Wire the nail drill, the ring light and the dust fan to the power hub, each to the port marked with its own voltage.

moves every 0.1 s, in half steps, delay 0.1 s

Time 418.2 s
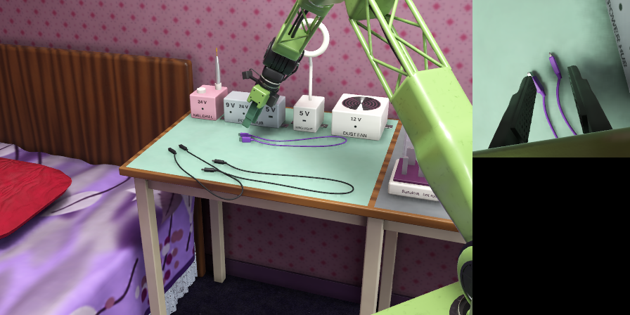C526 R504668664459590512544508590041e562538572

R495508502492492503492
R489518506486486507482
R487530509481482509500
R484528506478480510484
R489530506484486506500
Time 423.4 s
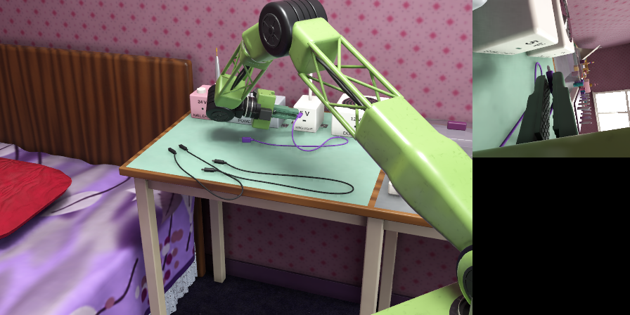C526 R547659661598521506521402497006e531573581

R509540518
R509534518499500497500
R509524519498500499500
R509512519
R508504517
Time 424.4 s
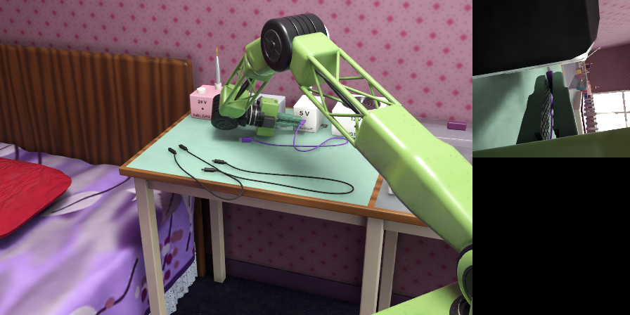C526 R550668667598519504519402499006e532583586

hold
hold
R503500503
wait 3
R501500503500498500513
hold
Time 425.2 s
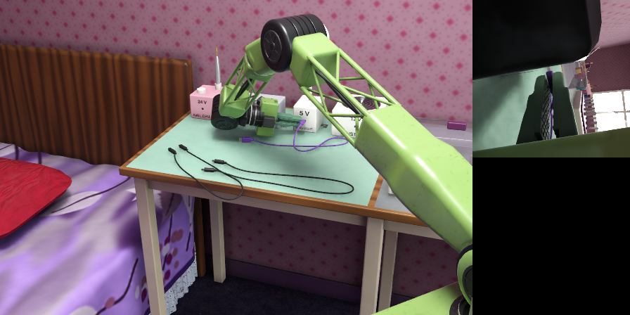C526 R550668667598519504519402499006e532583586

hold
R500500500500500500500
R500500500501500503506
R501502498508500510500
R500502496518500519505
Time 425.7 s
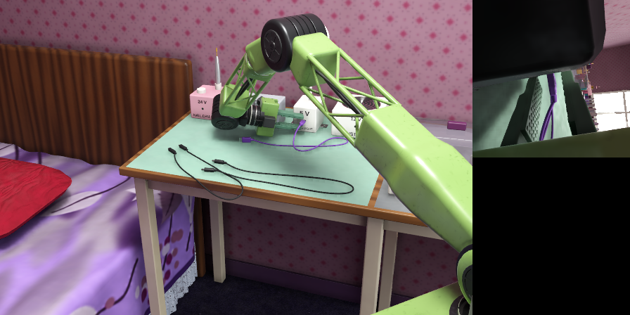C526 R551668668597522505522403496025e532581586

R500504496523500531500
R499506497526498539500
R501504498524498540500
R499506497518498537500
R500508500517498539500
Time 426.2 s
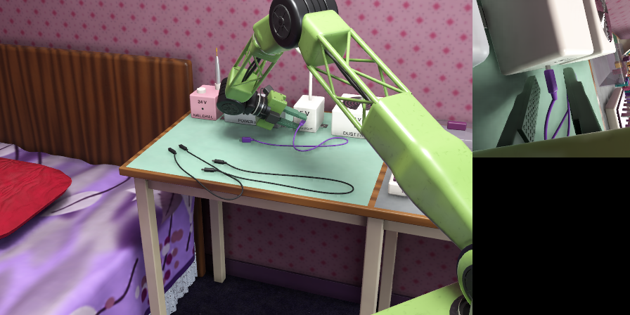C526 R551670667586549513551417477031e538565580

R500504500519498544500
R499506502520498547500
R497506501519498544500
R497506501519498540500
R497504501517498539500
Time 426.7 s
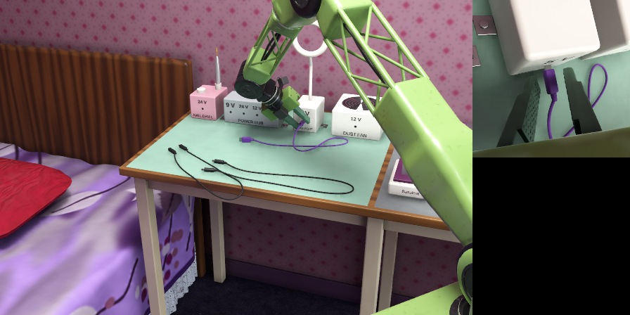C526 R550672667561574527578448466031e549547573

R497504503520496542500
R496504505522496548496
R492502503523496550500
R494500504522496548495
R495500502519496540500
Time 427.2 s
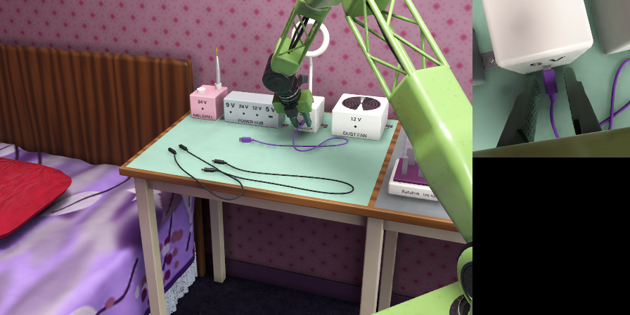C526 R549672668526586545592492462031e561533567

R497500501514498531500
R497500501509498519500
R498500499504498511500
hold
hold
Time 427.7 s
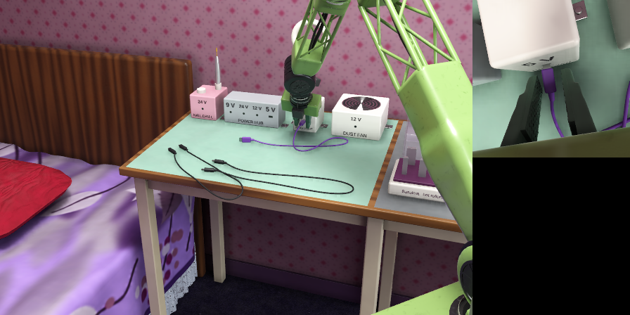C526 R548672668510585551593511464026e567529566

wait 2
R499500502502502505500
R497498503503504508500
R497498501504504511500
R497498501503502508500
R500498500502502505500
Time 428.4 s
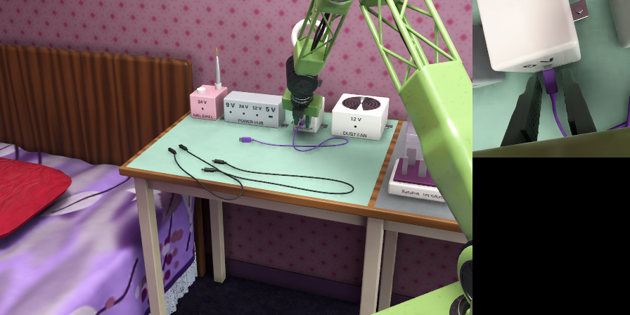C526 R548672668507584553591517462026e568529566

R498500499503502503500
R498500499
hold
hold
R500500500499500502474
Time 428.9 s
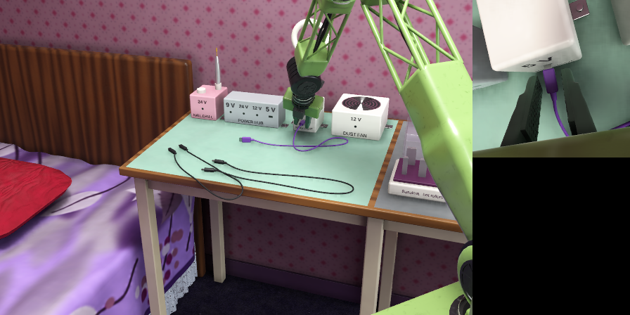C526 R547672668505584554590519461026e568529566

hold
hold
hold
hold
hold
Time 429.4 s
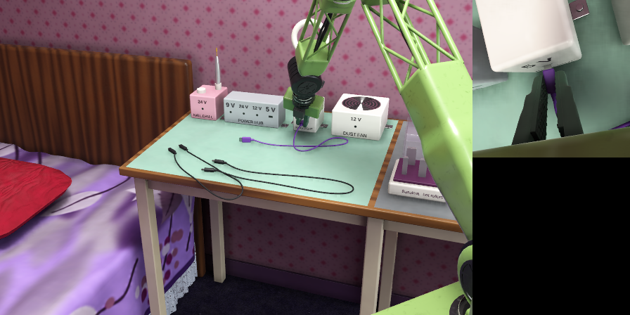C526 R547672668505584554590520461011e568529566

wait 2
R502500501498500495500
R502500501494498489500
R502500501491498481500
R504500502490496478500
R504500502491496481500
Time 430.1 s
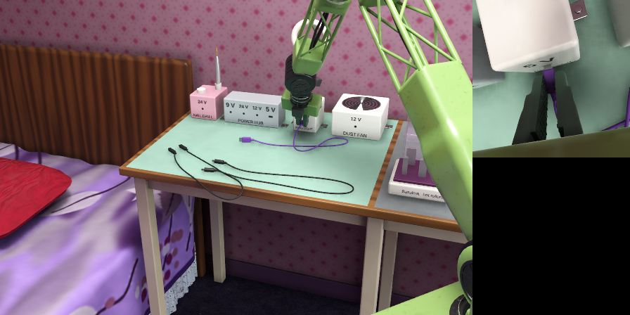C526 R548672668511586551591511461011e566530566

R503500503494498489500
R504500511498498495500
R506500516
R506500516
hold
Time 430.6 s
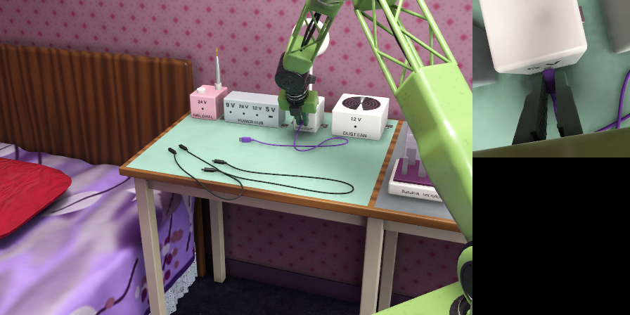C526 R549672669519587546593500463011e564532567

hold
R501500507
R501500503
R499500502
R500500500
R500500500
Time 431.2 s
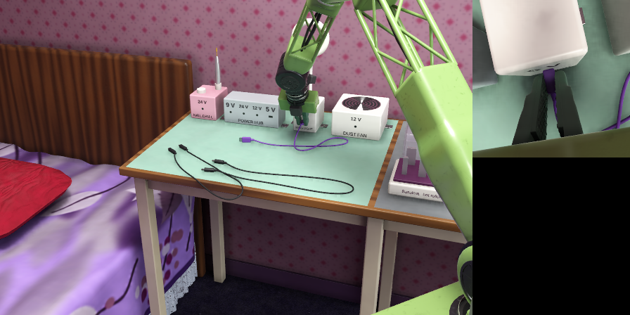C526 R549672669519586547593500463011e564532567

hold
hold
R500500500500500500513
hold
hold
hold
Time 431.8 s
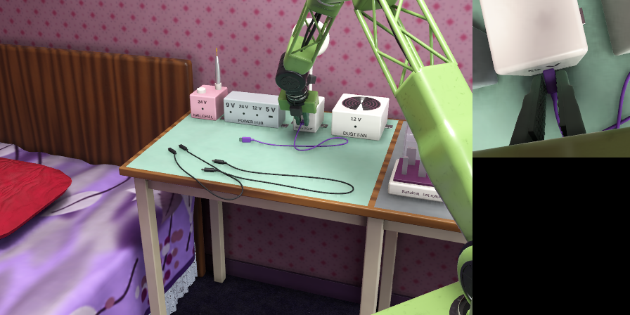C526 R549672669519586547593500463025e564532567

R496490494500492500500
R487472485497478501500
R481464480497468503504
R474474484495466502500
R473484487493466501507
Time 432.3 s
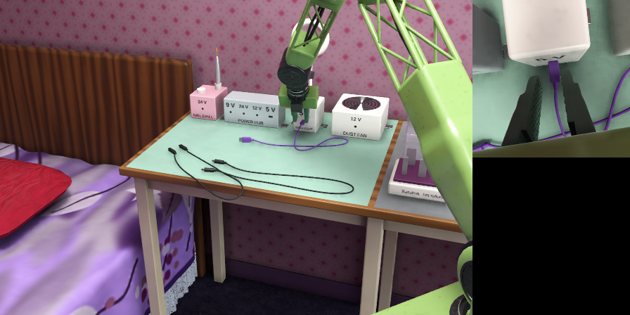C526 R545667666510587548598501479028e567526562

R475490488493468501500
R477492492495470502503
R478496494495472502500
R478498494495474502500
R478498494495474502500
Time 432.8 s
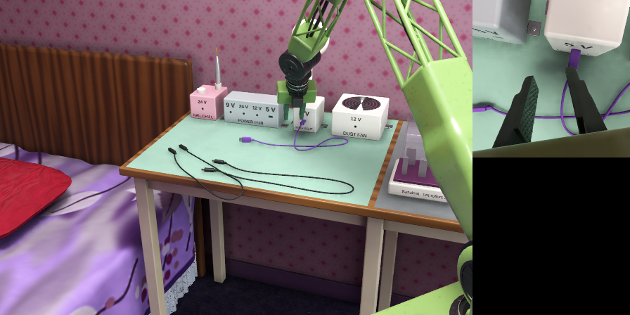C526 R539664664496590544600501507036e569524561

R478498494496474500500
R478498494496472500504
R475500493496470500500
R475500493496468500500
R470500493496466500500
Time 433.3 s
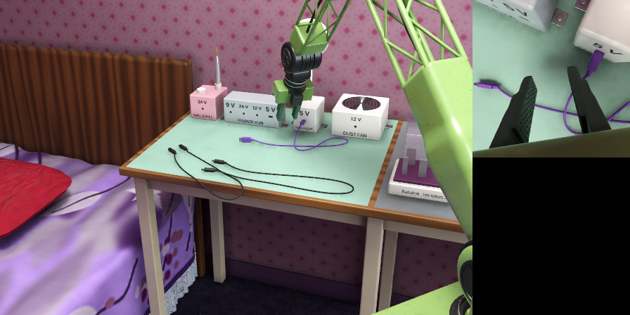C526 R533664662485592537595502532040e569524562

R469498490496464500500
R467500491497460501500
R465500490497456501500
R464502488497452501500
R458500485498446504500
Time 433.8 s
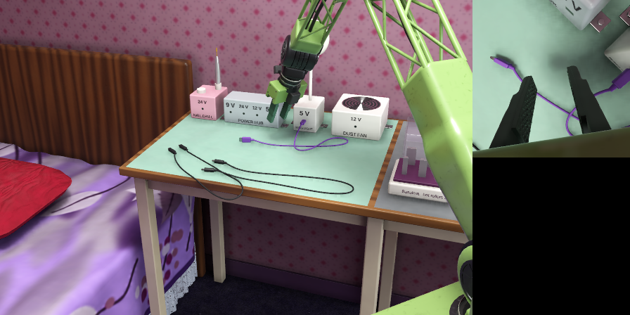C526 R525664660474592528579504561040e569526563

R456500486498442504500
R454500485499440506500
R450498484500436509500
R456506486501442507500
R463516489500454504500
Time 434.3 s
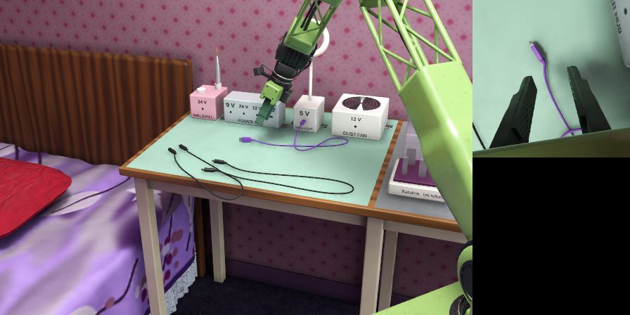C526 R511664656459591507531507595040e566532569

R474516494499468502500
R486516498499480502500
R492510498
R498504499500498500500
hold
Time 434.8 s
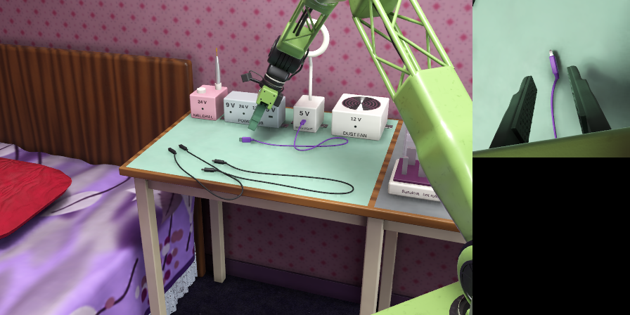C526 R506667655457590498510507599040e564537572

hold
R490514502485500500488
R481528502473500501478
R479544503472500503500
R483536499479500503483
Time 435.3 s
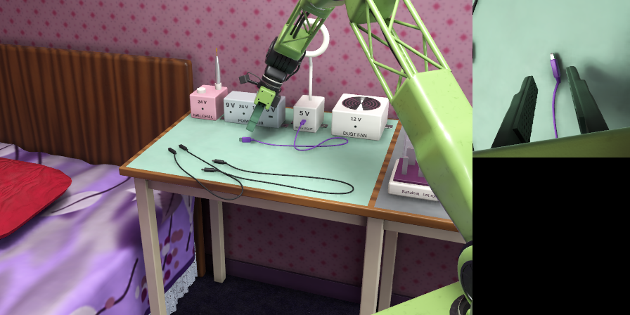C526 R504672655457589486510520598026e562546578

R488528501488500501500
R493520501
R498506499
R500504500
hold
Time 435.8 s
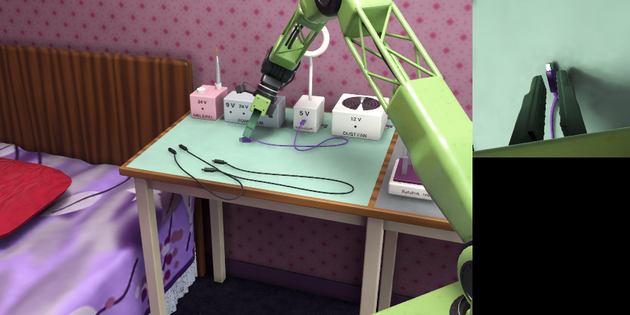C526 R501677655456588480509527596015e561551581

R500500500500500500484
hold
hold
hold
hold
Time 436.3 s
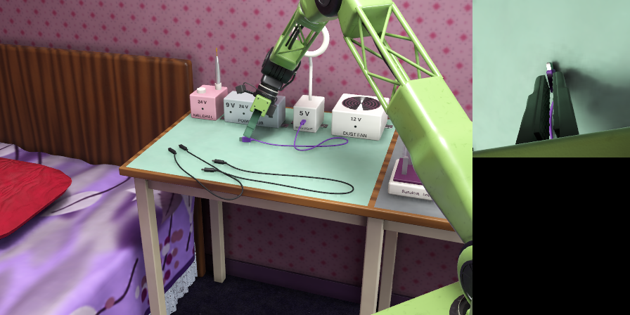C526 R502677655456588480509527596007e561551581

hold
R500486504509510495500
R502472510519522491500
R504464515531532486500
R508470521535538481500
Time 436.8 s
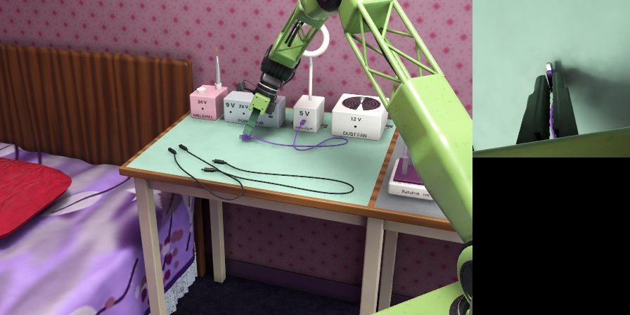C526 R502673656458591493521517596006e560542575

R509478519534536478500
R511486518531532481500
R509494518525528483500
R509494513520524485500
R506496511516520485500
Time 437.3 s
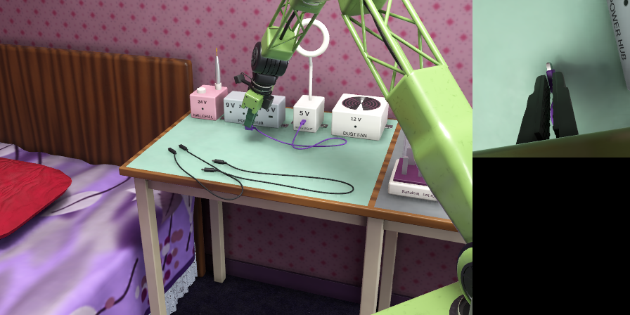C526 R504669661475593526547488587006e556534565

R505498509513518486500
R507498510512518488500
R507496508512518488500
R507496508511518485500
R509494509512518484500
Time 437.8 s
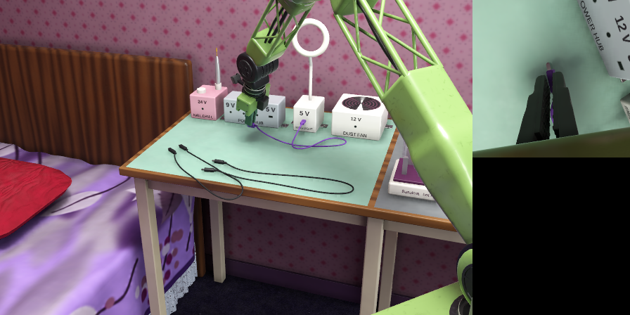C526 R506668664494591542560470574006e549533561

R511494510515522483500
R513494510516526479500
R516492512517532473500
R518490513519538469500
R521486512521542464500
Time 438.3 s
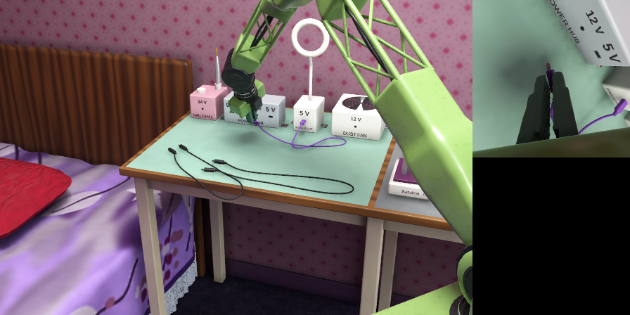C526 R510666666518584551566451557006e542536560

R523484508519546458500
R522486506516546457500
R521484503514546456500
R522484501511548457500
R518484499508548455500
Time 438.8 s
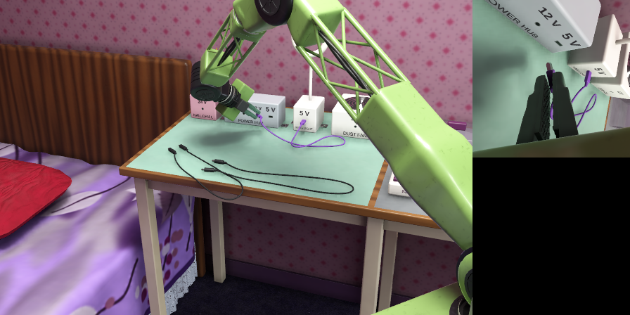C526 R516661669569558543556419517006e524558567

R518486499503548455500
R515492500502546457500
R515498505501538465500
R512504508499528473500
R509506504497518483500
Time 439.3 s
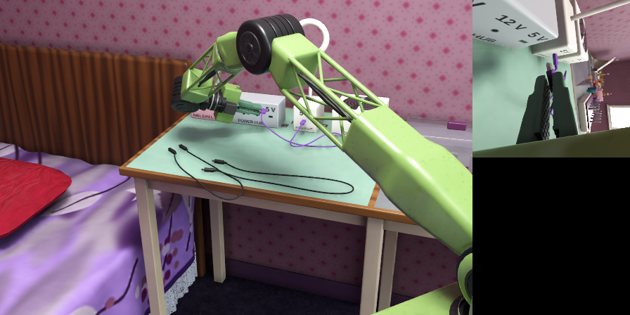C526 R520659670595527512528404497006e517588579

R505508503498512490500
hold
R502502501498502499500
hold
hold
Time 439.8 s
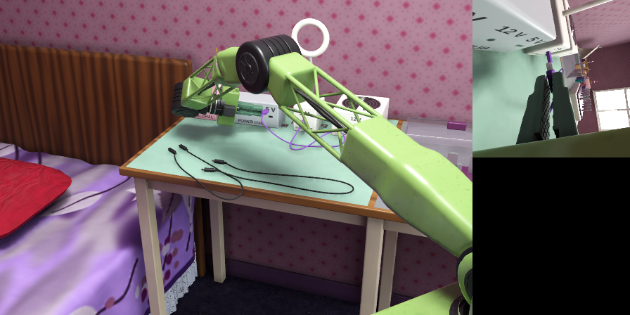C526 R520659670598521505521402496006e517594582

hold
R504516506
R507532514498500499500
R509540519
R509534519
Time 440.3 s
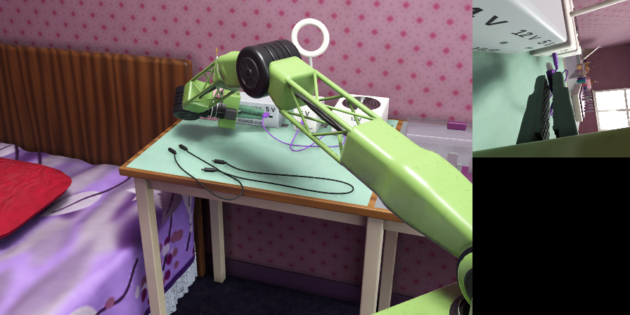C526 R522665673598521505521402498006e517600584

R509522519500500500500
R509514519
R508504517
R505500513
R504500506
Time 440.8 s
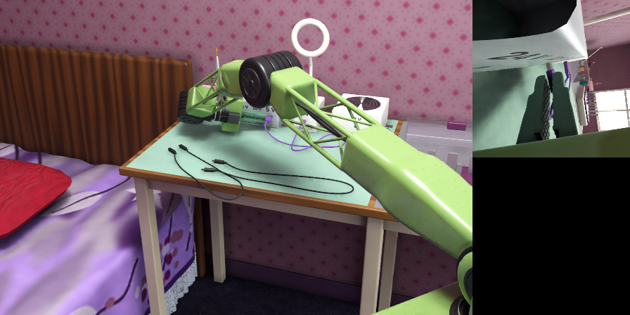C526 R524668677598521504521402498006e519606587

hold
R501500503
R498500504
hold
R503502503
hold
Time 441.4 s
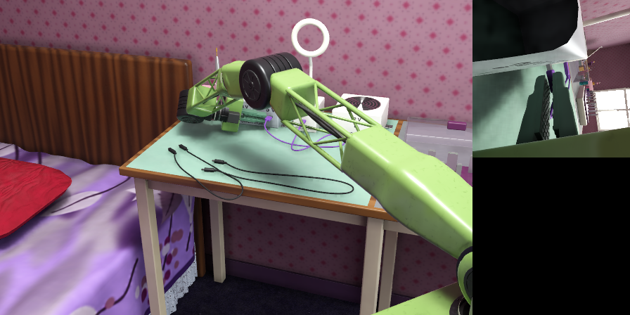C526 R523668677598521504521402497006e519606587

hold
R502502501
R502502501500500500513
hold
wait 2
R498500499501500503508
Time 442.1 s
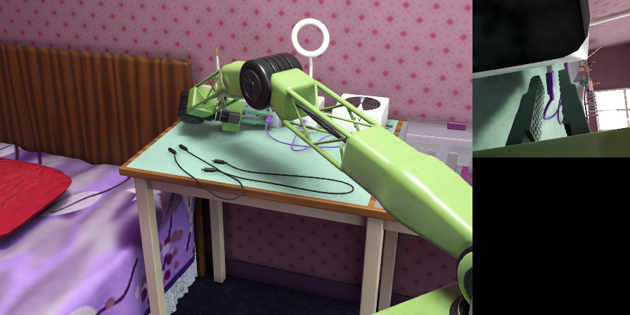C526 R524668678598521504521402497020e519606587

R499500497508500510500
R503502495516498518507
R503502495521498530500
R502506496525498540500
R502504496524498540500
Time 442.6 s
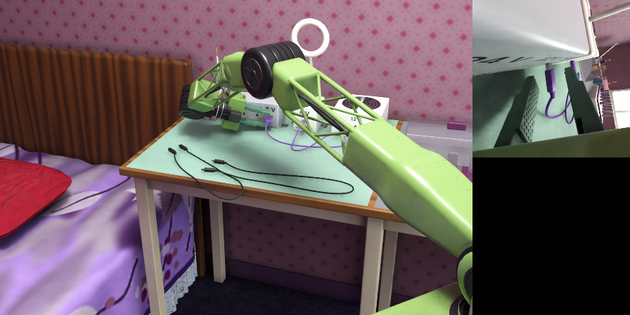C526 R524669677593536509537408485034e522591584

R503504497519498535500
R500506500517498539500
R500504500517498543503
R500504500519498544503
R497508501519498544500
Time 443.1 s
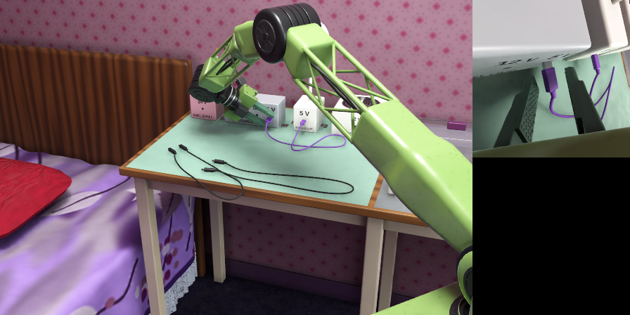C526 R524670676574564520567432471037e530569578

R497506501519498540500
R497504503516498536497
R497506503518498542500
R497502503520496547497
R495500502522496548500
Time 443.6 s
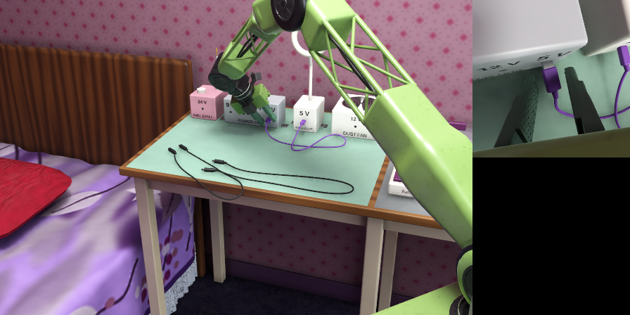C526 R524672677545582535587468463032e541550572

R494502504523496546500
R495500502519496540500
R497498501513498533500
R496500500508498521500
R497500501506498511500
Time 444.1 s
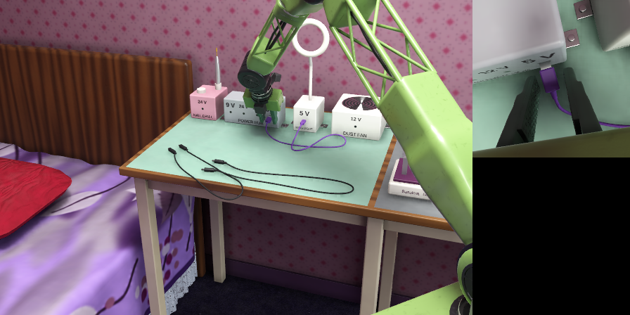C526 R523672677516586549593504463031e550541569

hold
hold
hold
R499502502499498502500
R499504502500494504500
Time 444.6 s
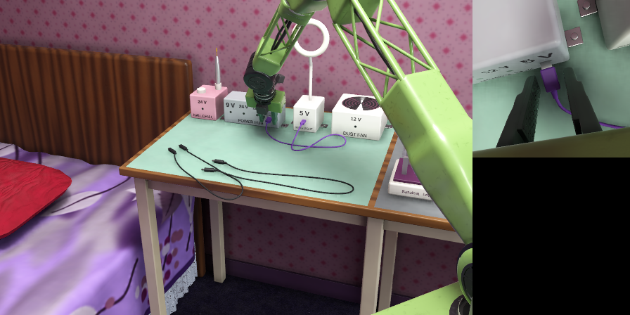C526 R522672678510585552593511464031e552539569

R499504502500494504500
R499500502501496503500
hold
hold
R500500500500500500469
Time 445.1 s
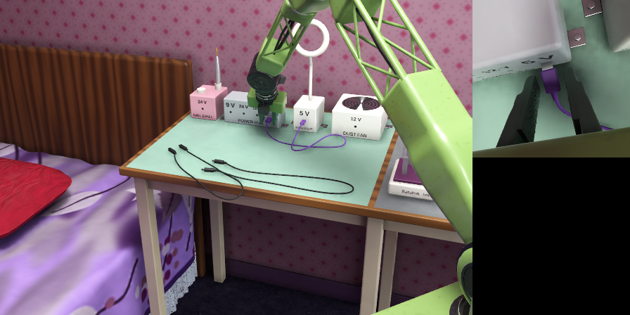C526 R522673678507585552594513467031e553539569

hold
hold
hold
hold
hold
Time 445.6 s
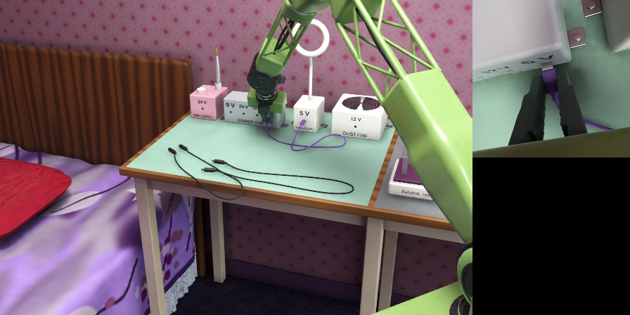C526 R522673678507585552594513467016e553539569

hold
hold
R500500500495502497500
R500500500487504494500
R502500501482504492500
R503498499480504491500
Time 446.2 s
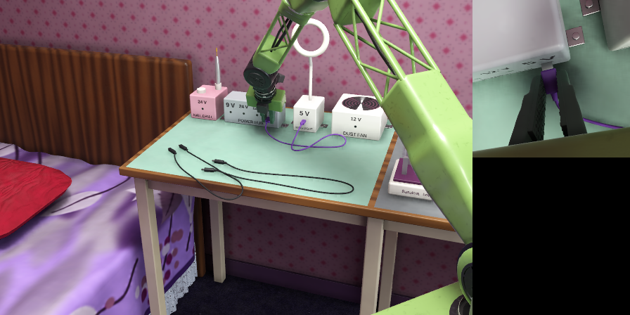C526 R522672678511589545593506464015e552541570

R503500503484502492500
R503500508491502496500
R505500513
R507502519
R507502519
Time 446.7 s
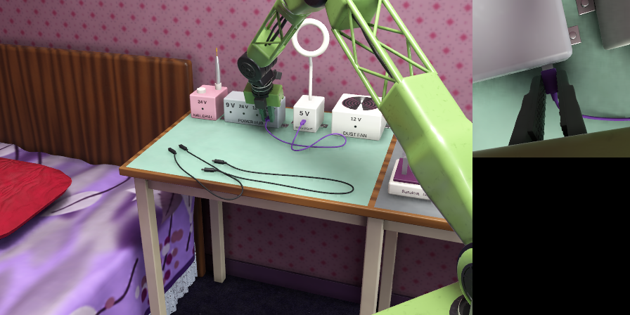C526 R522672678515592536593500462015e551544572

hold
hold
hold
R502502505
R501502503
R500502500
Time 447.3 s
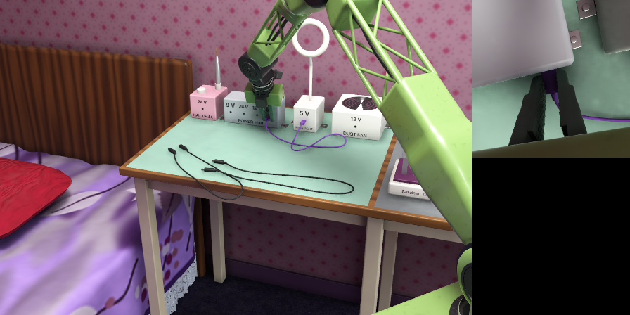C526 R523672679515592537593500462015e552544572

R501502498
R501502498
hold
hold
R501502498498500499512
hold
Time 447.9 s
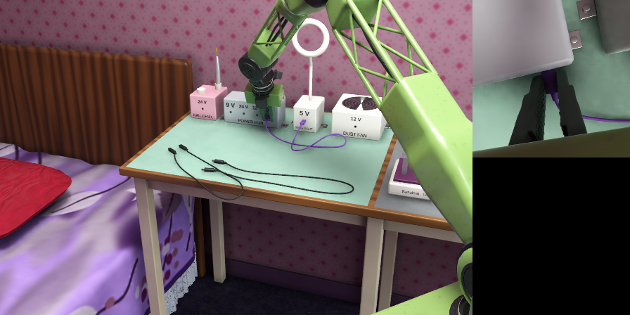C526 R523672679515591538593500463015e552544572

hold
hold
R496488494500492500500
R490470484500480500500
R479456464502464501506
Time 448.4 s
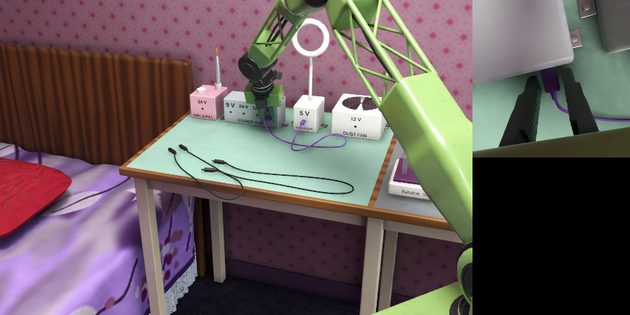C526 R522671678514592538594500467028e552541570

R466460440502452501500
R457468423500444500508
R453480416500442500500
R455490417500446500500
R458494423500452500500
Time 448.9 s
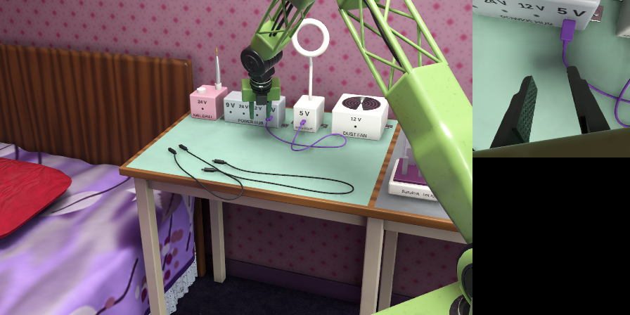C526 R513663662497591541600500508039e554528559

R463498432500456500500
R466500440500460500500
R469500444497464501500
R472502447497466501500
R474502452500468500500
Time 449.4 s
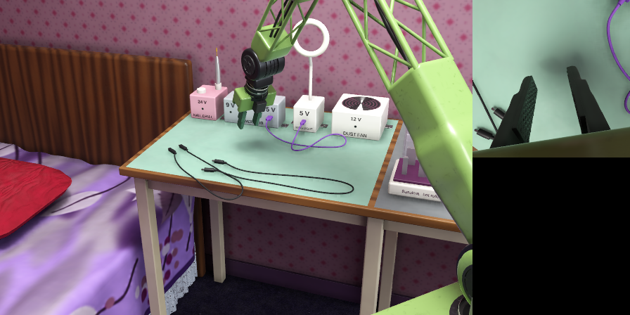C526 R502662643480591536587500549039e553520550

R475504453500470500500
R475506453500470500500
R476508451500468500500
R473508450500466500500
R472512447499464502500
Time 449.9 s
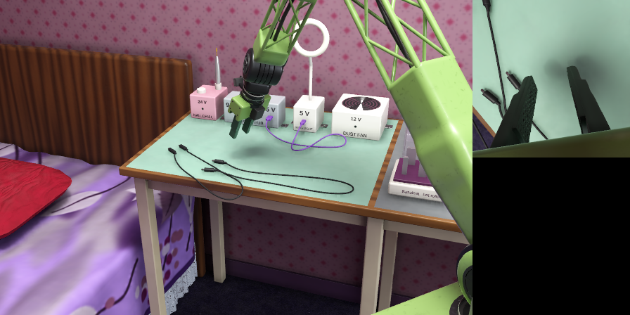C526 R496663630470591530569499572039e552518546

R471514444499464502500
R471518453500464500500
R472522469500466500500
R478522485500474500500
R485516495498484499500
